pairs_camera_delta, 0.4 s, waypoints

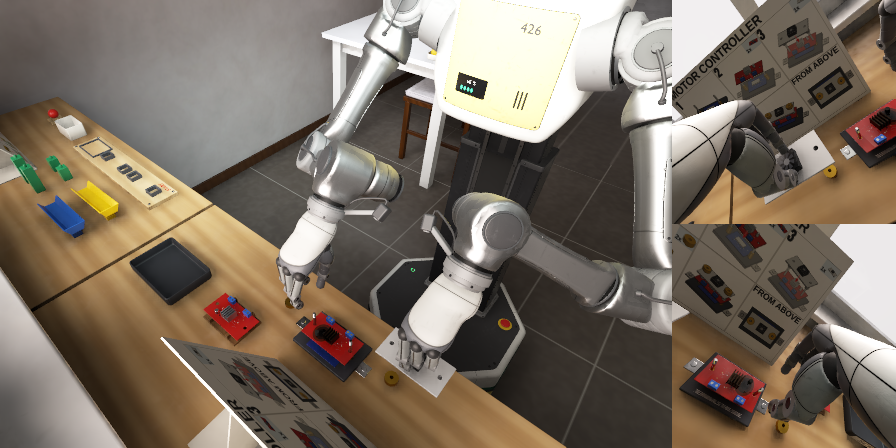R -46 122 715, 1 74 68, -66 51 -55, 25, tips 14 22 134, 16 79 136, 7 47 80, -11 43 71. L 122 200 610, 0 74 67, 66 -51 56, 14, tips 15 -29 134, 16 -70 136, 7 -49 67, -11 -47 61. Base. Camera 690, 0 -74 -68

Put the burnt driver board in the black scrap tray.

R: position x=+38 y=+62 z=+1 rotation rx=-0.3 ry=-0.1 rz=+0.0 grip=-1 thumb thumb_x=+0 thumb_y=+0 thumb_z=+0 index index_x=+0 index_y=-1 index_z=+0 middle middle_x=+0 middle_y=+0 middle_z=+0 ring ring_x=+0 ring_y=+0 ring_z=+0 | L: position x=+39 y=+19 z=-20 rotation rx=-0.1 ry=+0.1 rz=-0.3 grip=-14 thumb thumb_x=+1 thumb_y=-20 thumb_z=-6 index index_x=+3 index_y=+22 index_z=-7 middle middle_x=+0 middle_y=+0 middle_z=+1 ring ring_x=+0 ring_y=+0 ring_z=+0 | base forward=+0 left=+0 turn_left=+0.0
